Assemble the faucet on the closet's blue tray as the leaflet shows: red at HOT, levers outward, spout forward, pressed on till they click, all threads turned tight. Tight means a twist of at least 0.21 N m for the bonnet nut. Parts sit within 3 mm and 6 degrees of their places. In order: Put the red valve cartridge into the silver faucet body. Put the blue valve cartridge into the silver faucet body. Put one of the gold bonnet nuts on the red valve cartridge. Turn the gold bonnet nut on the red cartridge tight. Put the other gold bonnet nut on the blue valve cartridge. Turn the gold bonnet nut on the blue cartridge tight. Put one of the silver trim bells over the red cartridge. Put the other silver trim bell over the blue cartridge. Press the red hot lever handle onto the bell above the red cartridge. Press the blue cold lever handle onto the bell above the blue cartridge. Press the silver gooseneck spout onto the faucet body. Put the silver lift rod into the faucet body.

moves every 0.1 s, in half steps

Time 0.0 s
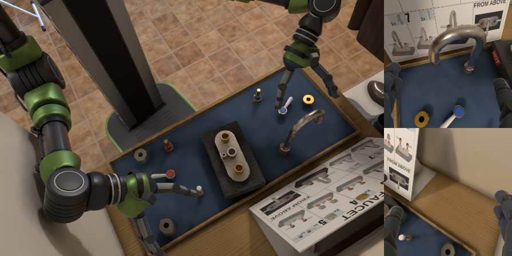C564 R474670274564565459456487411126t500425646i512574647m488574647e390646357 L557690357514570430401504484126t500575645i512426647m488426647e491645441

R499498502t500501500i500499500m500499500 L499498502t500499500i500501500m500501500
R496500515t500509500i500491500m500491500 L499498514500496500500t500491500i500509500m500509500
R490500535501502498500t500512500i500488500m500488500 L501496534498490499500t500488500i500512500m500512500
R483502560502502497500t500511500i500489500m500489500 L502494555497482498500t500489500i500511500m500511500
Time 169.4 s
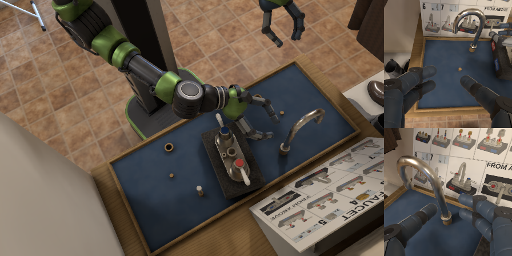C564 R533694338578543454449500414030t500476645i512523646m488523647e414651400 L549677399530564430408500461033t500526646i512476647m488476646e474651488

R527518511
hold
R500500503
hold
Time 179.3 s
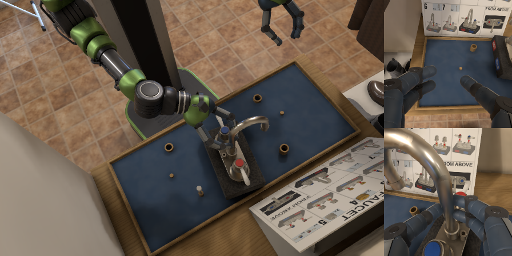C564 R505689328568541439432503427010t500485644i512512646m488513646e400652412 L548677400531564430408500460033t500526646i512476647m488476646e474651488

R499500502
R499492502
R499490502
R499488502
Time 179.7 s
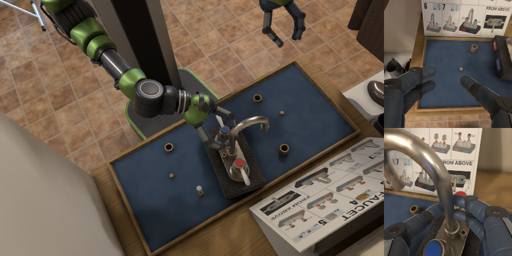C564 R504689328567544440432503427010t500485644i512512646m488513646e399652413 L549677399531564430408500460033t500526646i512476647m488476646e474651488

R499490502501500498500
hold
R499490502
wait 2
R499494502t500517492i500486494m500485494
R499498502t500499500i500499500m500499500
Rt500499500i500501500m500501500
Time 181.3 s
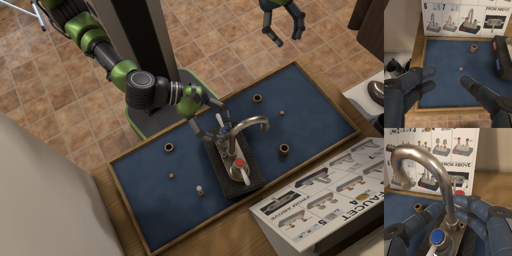C564 R500684332567544440432504427017t500483644i512516647m488517647e395652418 L549677399531564430408500460033t500526646i512476647m488476646e474651488

Ri500503500
hold
Rt500498500
hold
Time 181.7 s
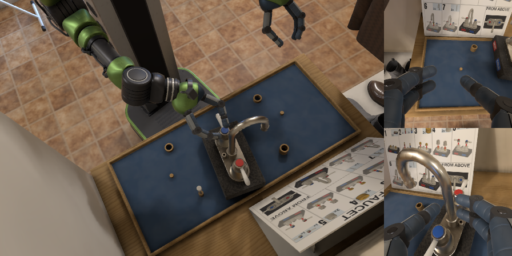C564 R498682333567544440432504427022t500480645i512519647m488519647e394652420 L549677399531564430408500460033t500526646i512476647m488476646e474651488

hold
R480512484495502496500t500499500i500501500m500501499
R463528463491502493500
R443550440484504488500
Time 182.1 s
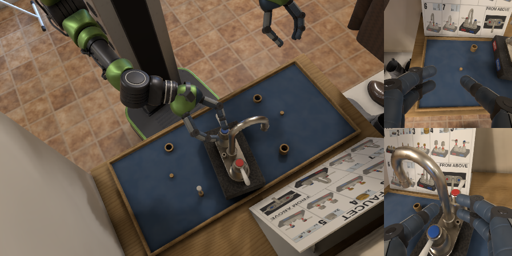C564 R496684331568541439432503427024t500479645i512520647m488519646e394652420 L549677399531564430408500460033t500526646i512476647m488476646e474651488

R431564426480504484500m500501500
R428572423476506481500
R431574426476506481500
R436574432478506483500
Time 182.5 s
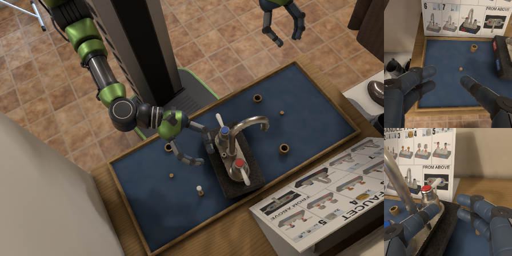C564 R487693320569529434431502428025t500479645i512520647m488520646e398652417 L549677399531564430408500460033t500526646i512476647m488476646e474651488

R443570440481506485500
R452558452487504490500
R464544464492504494500
R478526480
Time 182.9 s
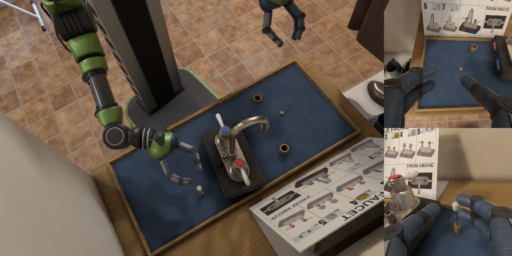C564 R477705310570517430429501429025t500479645i512520647m488520646e402652407 L549677399531564430408500460033t500526646i512476647m488476646e474651488

hold
hold
hold
hold
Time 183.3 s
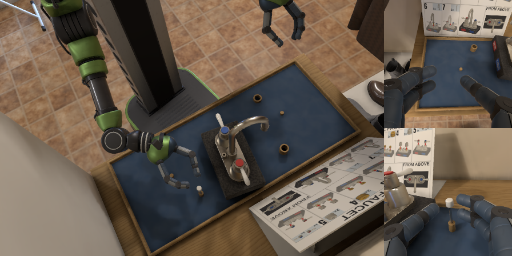C564 R476706308569516430429500430025t500479645i512520647m488520646e403652406 L549677399531564430408500460033t500526646i512476647m488476646e474651488

R506504492
R515510484
R520512478
R522512479
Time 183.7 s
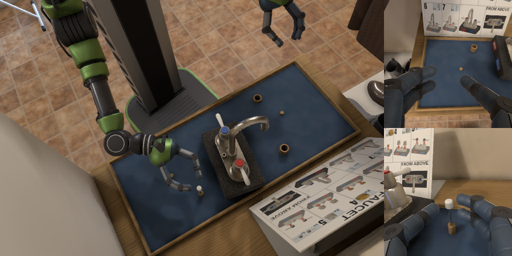C564 R478708306569516429429500430025t500479645i512520647m488520646e404652402 L549677399531564430408500460033t500526646i512476647m488476646e474651488

R518510481
R514508486
hold
hold
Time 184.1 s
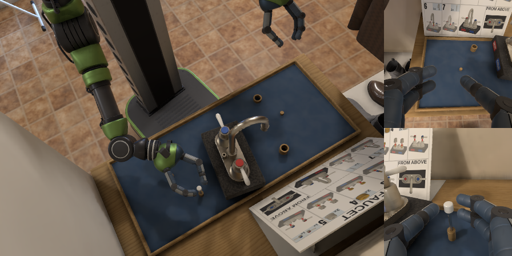C564 R481709304569516430429500430025t500479645i512520647m488520646e406651398 L549677399531564430408500460033t500526646i512476647m488476646e474651488

hold
hold
Rt500504500i500496500m500497500
R502498501i500495500m500496500
Rt500504500i500495500m500496500
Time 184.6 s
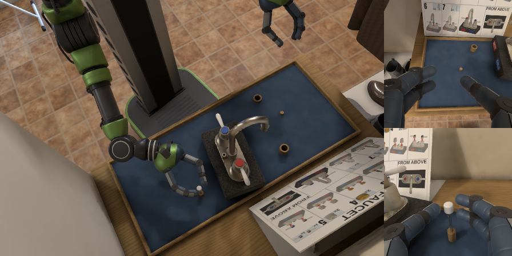C564 R481709303569516430429500430020t500481645i512518647m488518646e406651397 L549677399531564430408500460033t500526646i512476647m488476646e474651488

R502498501498500499500t500504500i500495500m500496500
Rt500504500i500495500m500496500
R499500502t500504500i500495500m500496500
Rt500504500i500494500m500496500
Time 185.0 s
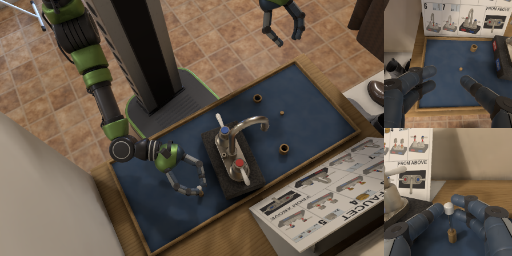C564 R481709303569515429429500430010t500486645i512512647m488514646e406651397 L549677399531564430408500460033t500526646i512476647m488476646e474651488

R499498502t500504500i500494500m500496500
R499492502t500499500i500500499m500495500
R499484502t500502499i500497498m500499499
R498474503t500506497i500495497m500497498
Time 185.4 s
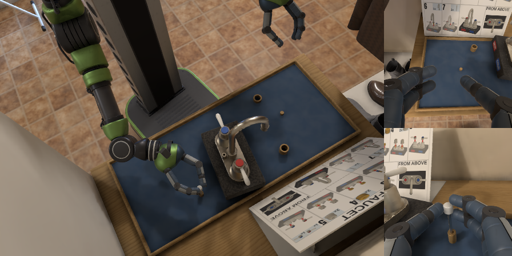C564 R481708303569515429429500430008t500486646i512510647m488511647e406651398 L549677399531564430408500460033t500526646i512476647m488476646e474651488

R498466503t500508497
R498462503i500496499m500496499
R498462503t500505498
R499472502i500496499m500495498
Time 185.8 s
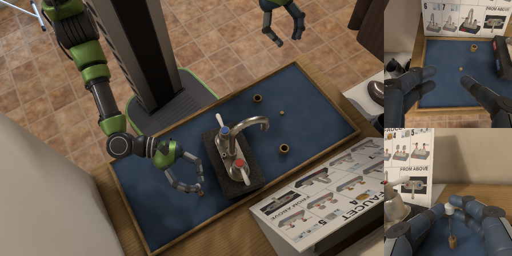C564 R481703303569515429429500430006t500488645i512509647m488512647e405652401 L549677399531564430408500460033t500526646i512476647m488476646e474651488

hold
hold
hold
hold
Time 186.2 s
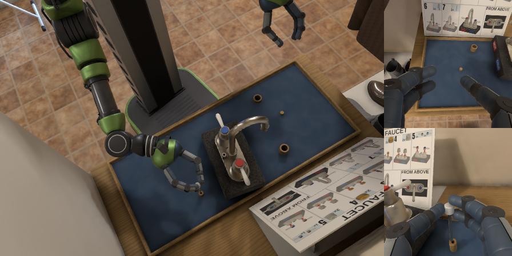C564 R481701303569515429429500430006t500488645i512509646m488512646e404652402 L549677399531564430408500460033t500526646i512476647m488476646e474651488

R514476521494486498500
R531452542490472497500
R549424564485452496500
R561408578484434495500
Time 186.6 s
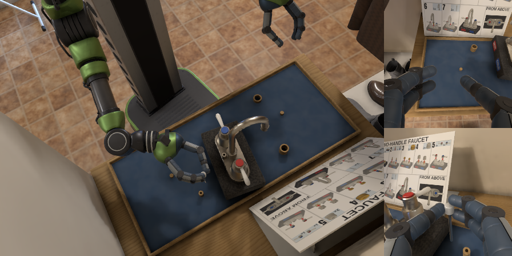C564 R487693310580511441441497419006t500488645i512509646m488512646e404652403 L549677399531564430408500460033t500526646i512476647m488476646e474651488

R567414583486420499500
R565436582492414504500t500506498i500495498m500494498
R552474564501426508500t500507497m500493497
R534504544508444509500i500494498
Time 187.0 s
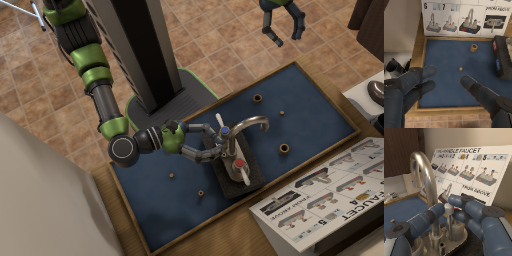C564 R497684323597511479480493402005t500488645i512509646m488512646e408651395 L549677399531564430408500460033t500526646i512476647m488476646e474651488

R519514525509466507500
R507510513t500505499i500496499m500494498
R502504507503494502500i500498499
Rt500504499
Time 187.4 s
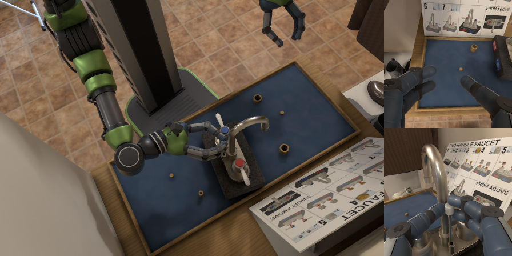C564 R499686325599514490491496401005t500488645i512508646m488512646e410649389 L549677399531564430408500460033t500526646i512476647m488476646e473651488

hold
hold
R499500502497500500500
R497502500494500498500
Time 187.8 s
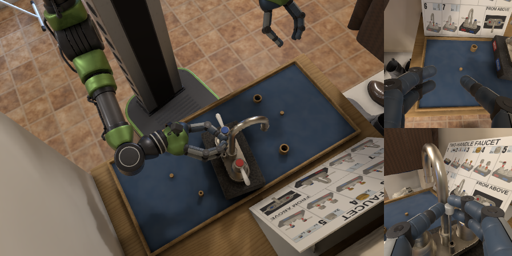C564 R499687325599514490491496401005t500488645i512508646m488512646e411649389 L549677399531564430408500460033t500526646i512476647m488476646e473651488

R499504502
R499504502
R499502502
hold
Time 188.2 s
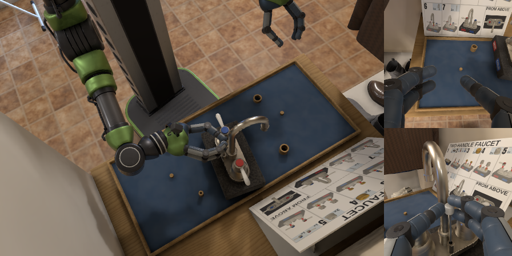C564 R499687325599513490491494401005t500488645i512508646m488512646e411649388 L549677399531564430408500460033t500526646i512476647m488476646e473651488

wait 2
R499504502
R499510502
R499512502i500499500
R499512502
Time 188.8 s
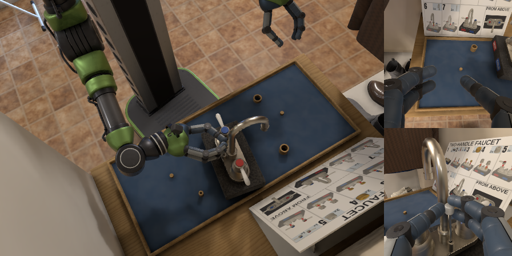C564 R499689325599513490491494401005t500488645i512508646m488512646e411649388 L549677399531564430408500460033t500526646i512476647m488476646e473651488

R499508502
hold
hold
hold
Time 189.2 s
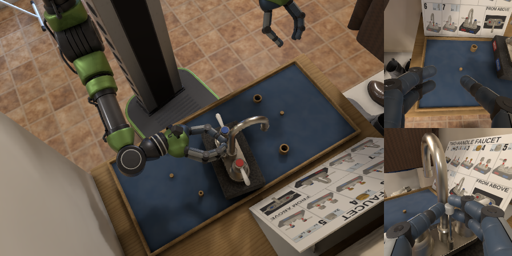C564 R499690325599513490491494401005t500488645i512508646m488512646e411649387 L549677399531564430408500460033t500526646i512476647m488476646e473651488

R499508502
R499518502
R499526502
R499524502
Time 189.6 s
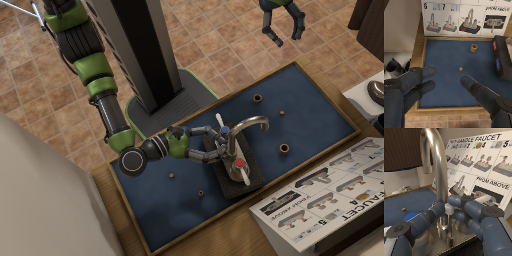C564 R499693325599513490490494401005t500488645i512508646m488512646e412649386 L549677399531564430408500460033t500526646i512476647m488476646e473651488

R499518502
hold
hold
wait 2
Rt500502499i500499500m500497499
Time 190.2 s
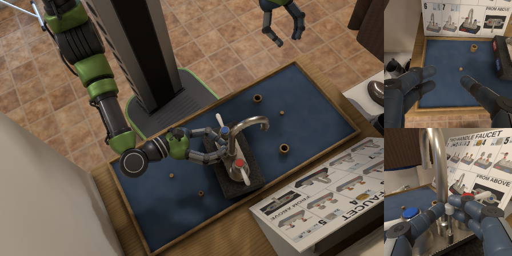C564 R499695325599513490490494401005t500488645i512508647m488512646e412648385 L549677399531564430408500460033t500526646i512476647m488476646e473651488

Rt500499500i500499500m500499500
Rt500498500i500502500m500502500
Rt500497500i500503500m500503500
Rt500496500i500505500m500504500
Rt500495500i500510500m500505500
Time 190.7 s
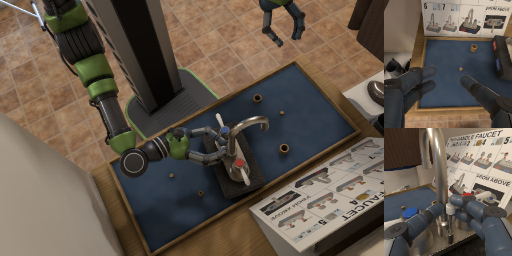C564 R499695325599513490490494401013t500484645i512511646m488516647e412648385 L549677399531564430408500460033t500526646i512476647m488476646e473651488

Ri500510500m500505500
Ri500509500m500504500
Ri500503500m500500499
Ri500499500m500499500
